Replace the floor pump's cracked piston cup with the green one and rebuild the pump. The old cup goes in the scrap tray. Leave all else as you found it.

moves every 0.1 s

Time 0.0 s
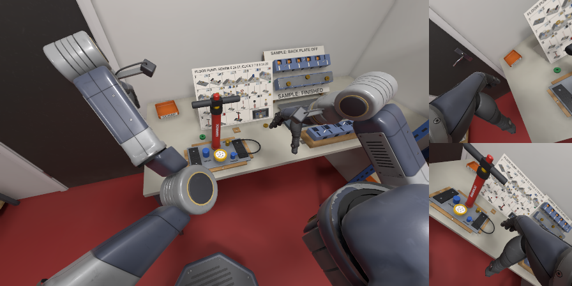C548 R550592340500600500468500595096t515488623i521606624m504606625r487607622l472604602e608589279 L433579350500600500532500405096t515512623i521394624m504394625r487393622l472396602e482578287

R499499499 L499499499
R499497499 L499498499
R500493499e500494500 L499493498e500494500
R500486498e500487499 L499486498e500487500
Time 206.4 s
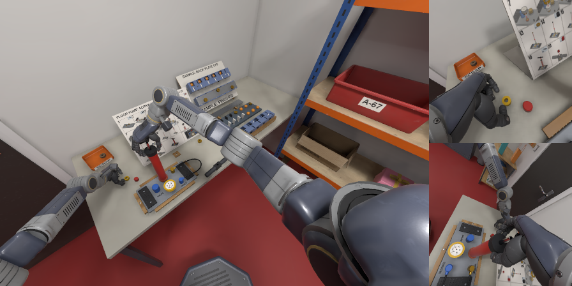C548 R430626353500600500409500460043t515517625i524574625m506575626r490540566l479539559e514587323 L380680354529594518554500416020t517478606i517429607m507457574r490460566l479461560e385605248

R502499499500504500500t500503500i500499500m500499500
R502499499500508500500t501518497i499493499m500492498r500500499l500500499
R502500500501521500500t503531492i498487497m499486495r500500497l501500497
R502500500501537500500t504537488i498483496m499482494e525518501
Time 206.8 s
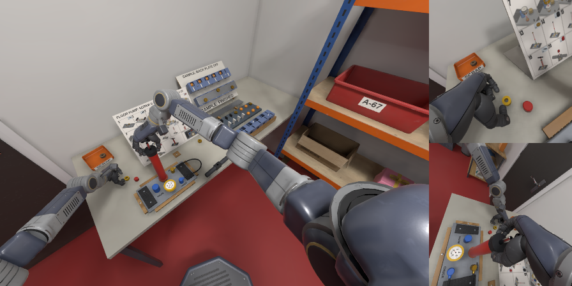C548 R430626353500600500403500475040t515519625i524573626m506574625r490540565l479539558e519591323 L380680354529594518554500416020t517478606i517429607m507457574r490460566l479461560e385605248

R501500499500545500500t504535488i498483495r500500497
R501500499500546500500t504536488i498481495m500481494r500500497l500500498
R501500500500547500500l500500498
R501500500500548500500r500500497l500501498
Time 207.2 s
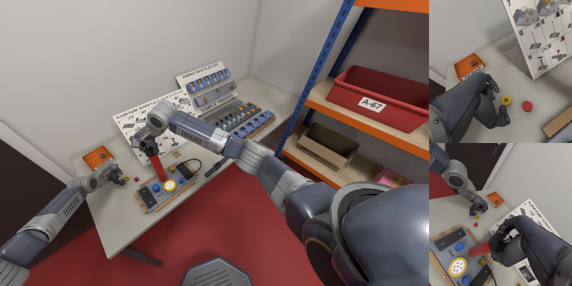C548 R430626354501600500414500550038t515520625i525573625m506574625r491540561l479539555e526597323 L380681354529594518554500416020t517478606i517429607m507457574r490460566l479461560e385605249

R501500499500548500500
R501500500500549500500r500500497l500501498
R501500500500549500500e468492493
R501500500500549500500
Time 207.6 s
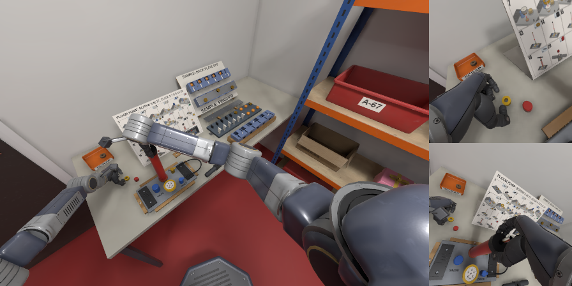C548 R430626354500600500469500595038t515520625i525573625m506574625r491540558l479541553e516597320 L380681354529594518554500416020t517478606i517429607m507457574r490460566l479461560e385605249

R502500500500549500500r499501499l500501498
R502500500500549499500
R502500500500545499500
R502500500501540500500r500502499
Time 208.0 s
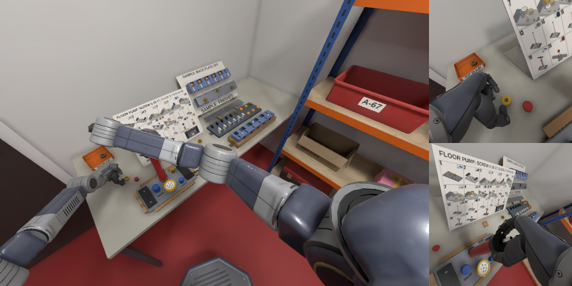C548 R430626354500600500538500592038t515520625i525572625m506573625r490541557l478541551e498590313 L380681354529594518554500416020t517478606i517429607m507457574r490460566l479461560e385605249

R502500500501535500500
R502500499500522500500
R502500499500508500500
hold
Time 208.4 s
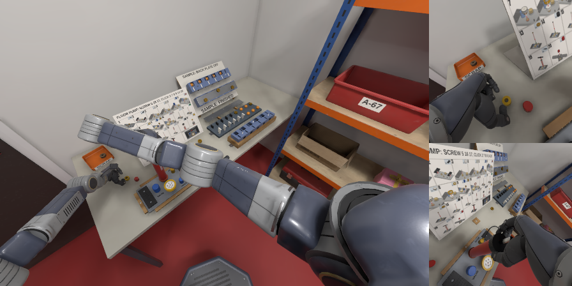C548 R430626354500600500561500579038t514520625i525572625m506574625r490542556l478541551e488582306 L380681354529594518554500416020t517478606i517429607m507457574r490460566l479461560e385605249

hold
Rt504530491i497485496m499485495
R502500499500499500500t501512498i499494499m500494499
R502500499500496500500t500499500i500501500m500501500
